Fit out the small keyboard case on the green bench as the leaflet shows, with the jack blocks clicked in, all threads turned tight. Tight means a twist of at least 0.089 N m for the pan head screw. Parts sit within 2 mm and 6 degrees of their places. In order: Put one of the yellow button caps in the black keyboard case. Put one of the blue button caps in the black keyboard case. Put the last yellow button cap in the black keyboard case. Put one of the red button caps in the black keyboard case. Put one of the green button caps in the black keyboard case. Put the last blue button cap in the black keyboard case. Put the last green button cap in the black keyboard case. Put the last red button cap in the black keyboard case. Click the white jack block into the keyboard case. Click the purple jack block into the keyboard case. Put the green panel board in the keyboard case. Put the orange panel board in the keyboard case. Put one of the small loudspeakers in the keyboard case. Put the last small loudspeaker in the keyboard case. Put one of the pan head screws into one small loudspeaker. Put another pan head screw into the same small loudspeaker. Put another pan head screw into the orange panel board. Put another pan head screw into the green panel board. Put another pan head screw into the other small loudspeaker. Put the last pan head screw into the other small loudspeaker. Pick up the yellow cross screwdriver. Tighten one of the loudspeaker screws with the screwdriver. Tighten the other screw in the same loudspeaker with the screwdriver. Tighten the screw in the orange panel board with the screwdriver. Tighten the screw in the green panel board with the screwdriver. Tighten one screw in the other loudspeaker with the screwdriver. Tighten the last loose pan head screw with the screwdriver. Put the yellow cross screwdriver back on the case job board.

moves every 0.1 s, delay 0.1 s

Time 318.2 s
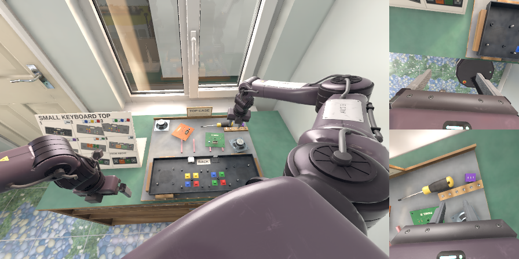C551 R558668391504598517598499481042e587564322 L422647287500600500600500505110e380542237 E467551

R528507521502503500500
R521507516502502500500
R513507510502501500500
R506505504
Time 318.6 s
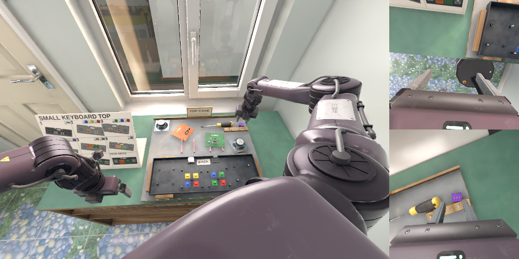C551 R570672400504598519597500477042e584566324 L422647287500600500600500505110e380542236 E467551

R502503501
R501500499
hold
hold
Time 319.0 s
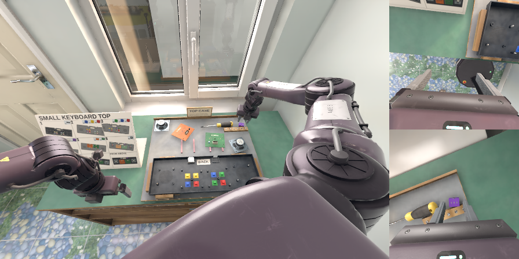C551 R570673401504598520597500477042e584567324 L422647287500600500600500505110e380542236 E467551

hold
hold
hold
R499498498
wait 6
R499503498
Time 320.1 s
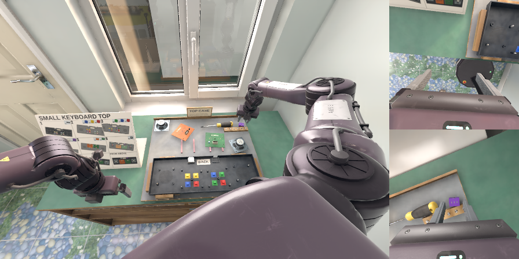C551 R570673401504598520597500477042e584567324 L422647287500600500600500505110e380542237 E467551

R499508498500501499500
R500511498
R499512499
R500511498
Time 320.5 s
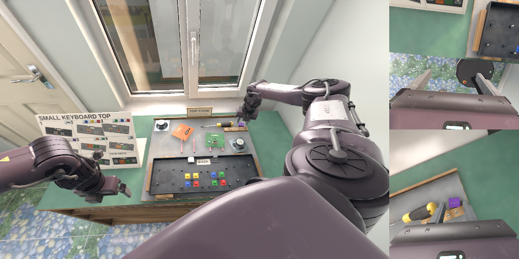C551 R570677401505598520597500477042e582569325 L422647287500600500600500505110e380542237 E467551

R500509498501500500500
R500506498
R500503499
R499501499
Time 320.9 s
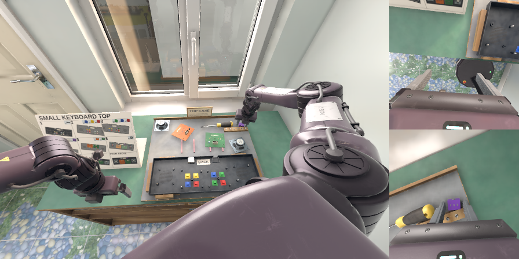C551 R570681401505598521597500477042e580571326 L422647287500600500600500505110e380542237 E467551

hold
hold
R500498498500500500460
R500498498500500500460
R500498498500500500460
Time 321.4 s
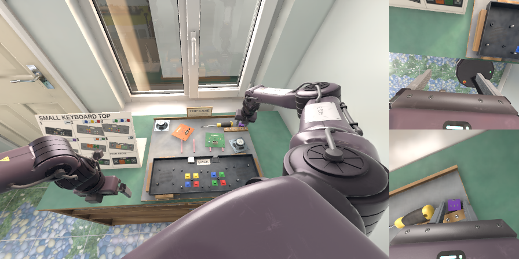C551 R570682401505598520597500477042e580571326 L422647287500600500600500505110e380542236 E467551

hold
R500498499500500500468
hold
hold
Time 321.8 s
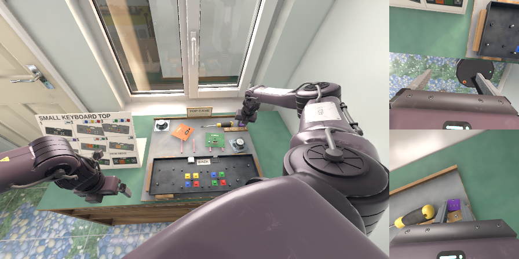C551 R570682401505598520597500477029e580571326 L422647287500600500600500505110e380542237 E467551

hold
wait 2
R500491498
R499483497
R494474490500499500500
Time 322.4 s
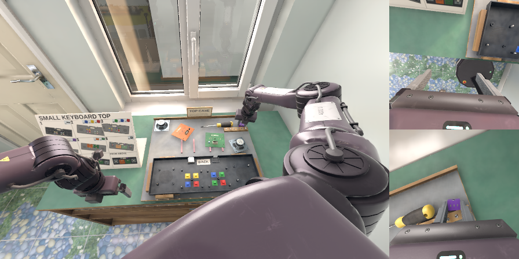C551 R570679401505598520597500477029e582569325 L422647287500600500600500505110e380542236 E467551

R486470481500498500500
R479471471500496500500
R473477463500495500500
R470483458500495500500
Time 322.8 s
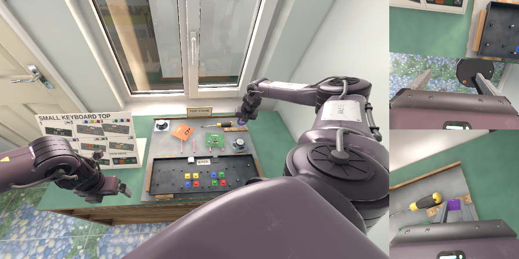C551 R563668392505598521598499481029e592562318 L422647287500600500600500505110e380542236 E467551

R468488457500495500500
R467492457499494500500
R467494457499494501500
R468497456500495501500
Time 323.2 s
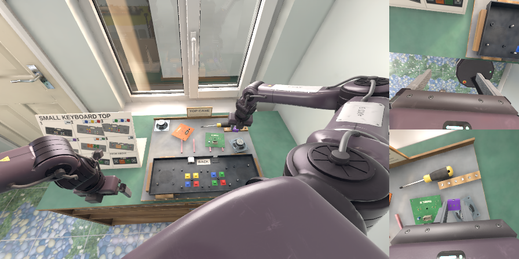C551 R549663374503598521599500489029e597560314 L422647287500600500600500505110e380542237 E467551

R468500456500495500500
R468502456500494500500
R468505457500494500500
R471508461500495500500e487507512
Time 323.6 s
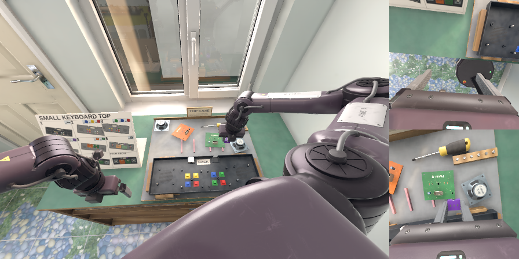C551 R535664355501598522600500498029e596561315 L422647287500600500600500505110e380542237 E467551

R475510466500496500500e486506514
R480511474500497500500
R486512480500497500500
R492511487
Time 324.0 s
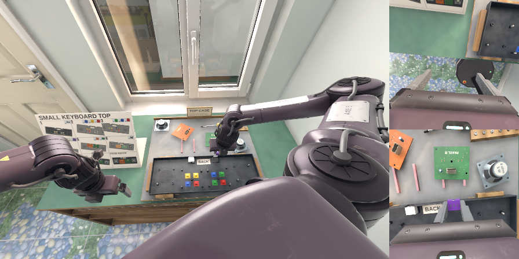C551 R525668342500598522600500503029e591564320 L422647287500600500600500505110e381542237 E467551

R496509494
R499505498
hold
hold
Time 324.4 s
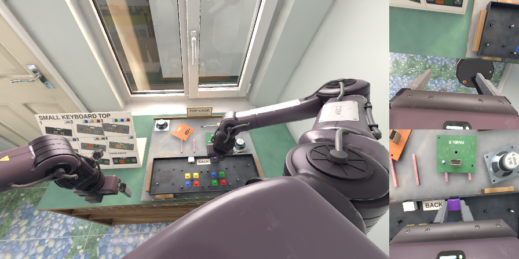C551 R524672339499598522600500504029e589565321 L422647287500600500600500505110e381541237 E467551

hold
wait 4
R500503498
R501507498
R501509499
